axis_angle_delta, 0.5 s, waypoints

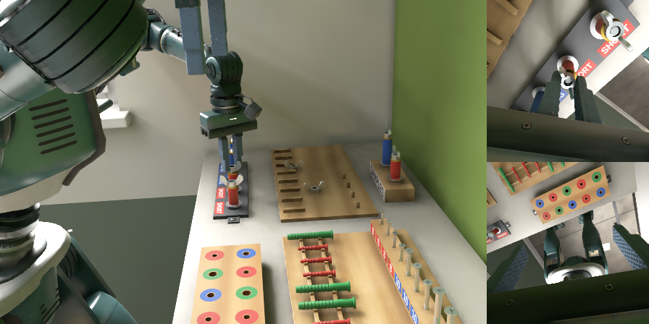R 349 -50 1229, 0 0 -100, 0 -100 0, 110. L 273 355 926, 0 0 -100, -80 -60 0, 17. Base. Camera 512 -681 1333, -19 92 -36, 98 18 -7

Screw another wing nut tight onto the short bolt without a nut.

left position: 0.0 0.0 0.0; rotation: 0.00 0.00 -1.00 23.3; gripper: 1.3
